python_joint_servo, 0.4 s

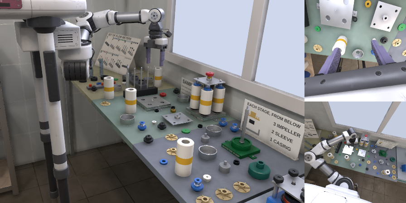R joints -70 112 72 114 62 96 108, 642 49 272, 0 -1 -100, 39 -92 1, 70. Torso joints 664. Base. Camera -38 -1109 588, 47 80 -36, 87 -49 4
arm.servo_j([-1.221, 1.955, 1.256, 1.988, 1.090, 1.674, 1.884])
arm.gripper.move(0.070)
torso.move(0.664)
base.move(0.000, 0.000, 0.000)

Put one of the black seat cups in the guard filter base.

arm.servo_j([-1.191, 1.958, 1.271, 2.026, 1.089, 1.645, 1.510])
arm.gripper.move(0.041)
